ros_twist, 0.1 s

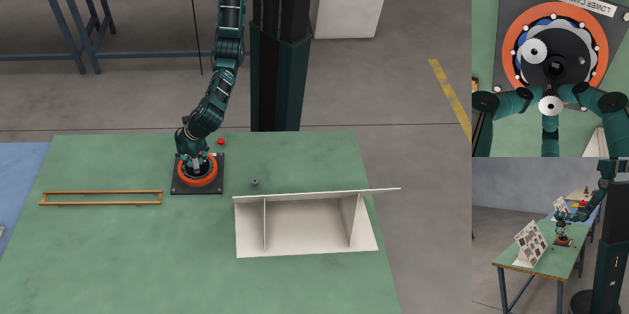R 455 195 890, 0 0 -100, -55 83 0, 19, tips 0 -18 152, 15 9 152, -15 9 152. Base. Camera 833 886 1859, -40 -50 -77, -75 66 -4

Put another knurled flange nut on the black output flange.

twist: {linear: {x: 0.012, y: 0.001, z: -0.012}, angular: {x: 0.00, y: 0.00, z: 0.00}}
gripper: {position: 0.004}
thumb: {thumb_x: 0.000, thumb_y: 0.000, thumb_z: 0.000}
index: {index_x: 0.000, index_y: 0.000, index_z: 0.000}
middle: {middle_x: 0.000, middle_y: 0.000, middle_z: 0.000}
cmd_vel: {linear: {x: 0.000, y: 0.000}, angular: {z: 0.00}}
